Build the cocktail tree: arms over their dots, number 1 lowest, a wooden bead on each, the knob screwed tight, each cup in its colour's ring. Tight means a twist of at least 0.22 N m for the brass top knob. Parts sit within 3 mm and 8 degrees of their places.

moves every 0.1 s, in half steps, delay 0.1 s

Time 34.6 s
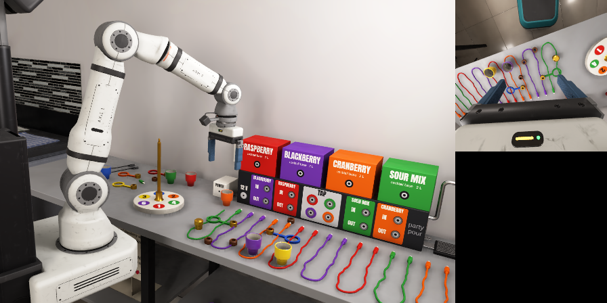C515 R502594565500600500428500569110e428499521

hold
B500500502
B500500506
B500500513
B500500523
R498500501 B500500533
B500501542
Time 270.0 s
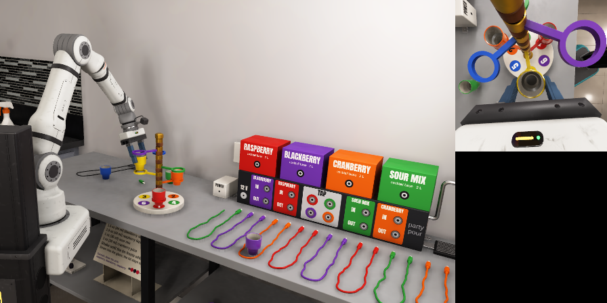C515 R415620649531594485457500410053e374508586

R500528500
R500528500
R500522500
R499518498
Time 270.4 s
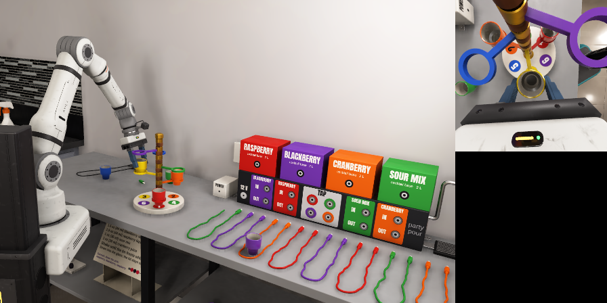C515 R415625649531594485457500410053e375509589

R499512498
R500508500
hold
hold
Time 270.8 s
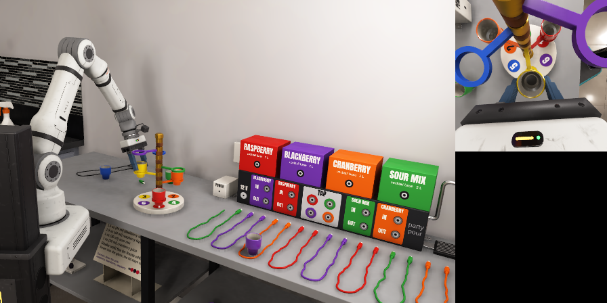C515 R415628649531594485457500410053e376510591

hold
R499500498500500500515
hold
hold
hold
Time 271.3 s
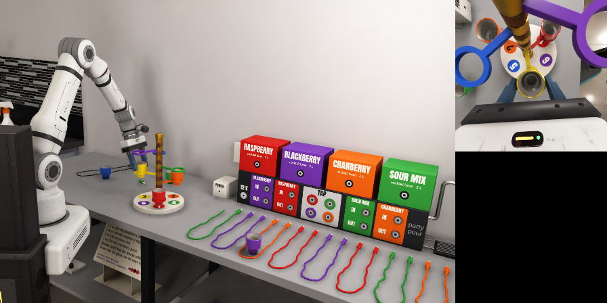C515 R415628649531594485457500410063e376510591

hold
hold
R496488501
R493476505
R486458509
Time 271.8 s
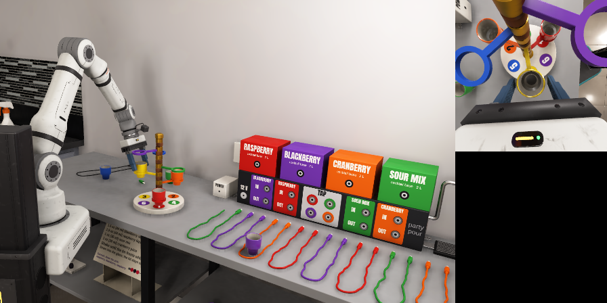C515 R415626649531594485457500410068e376510590

R484450514
R489454536501504502500
R498468560501510502512
R510488590501518502500
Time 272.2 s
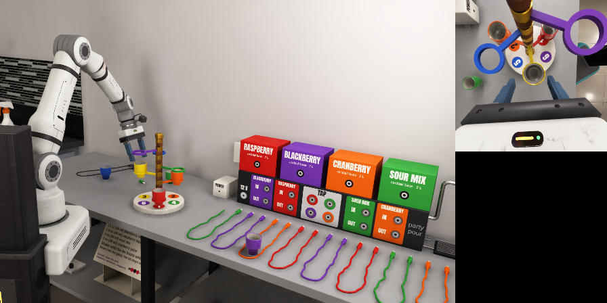C515 R412617654530594485456500410068e373509588

R517504610501520504500
R529520621505518507500
R539532620508512510500
R549546612511502513500
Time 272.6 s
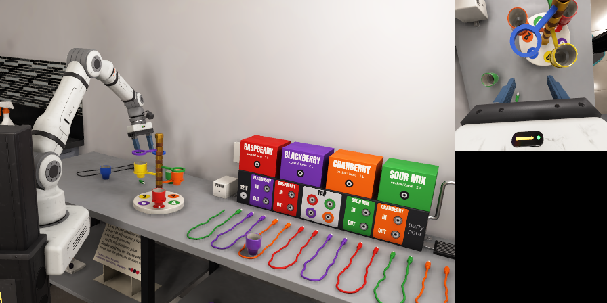C515 R416619676525595483445500417068e378519603

R557558605512494517500
R563566597515488520500
R566570587517484524500
R558564571516484522500
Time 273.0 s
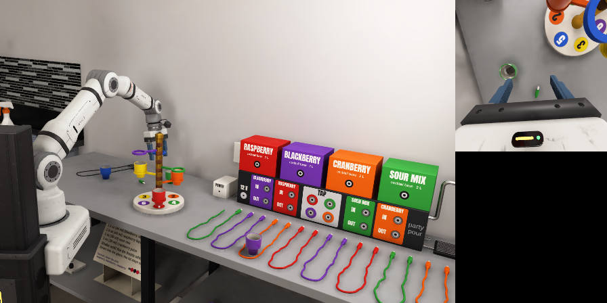C515 R427630696513599491448499414080e388538618

R549556555512486517500
R533542539508490512500
R522530526507492508500
R514520516504496505500
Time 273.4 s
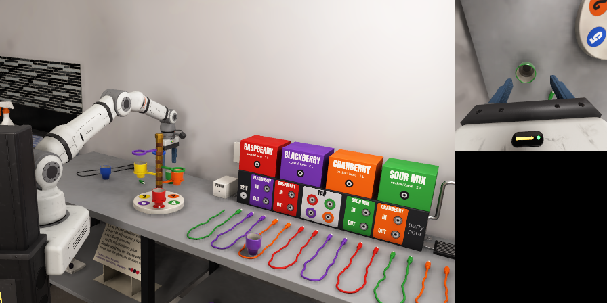C515 R436641707502600498456499410080e398556625

R510514509503498503500
R504510505
R503504501
R500502500
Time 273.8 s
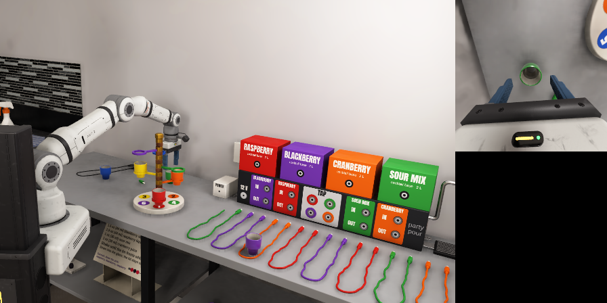C515 R437644709500600500457500410080e400561627

hold
hold
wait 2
R500512500
R500526500500498500486
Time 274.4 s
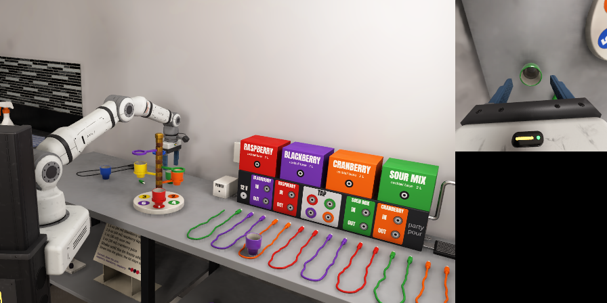C515 R437644709500600500457500410080e400561627

R500542500
R501546502
R500540500
R500530500
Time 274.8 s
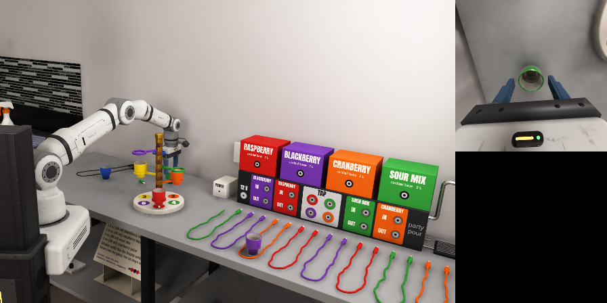C515 R437651709500600500458500409066e401565628

R500516500
R500510500
R500504500
hold
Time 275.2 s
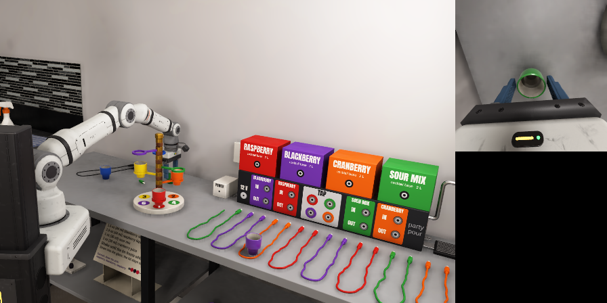C515 R437655709500600500458500409066e401567628

hold
R500500500499500498481
hold
R500500500500500500500
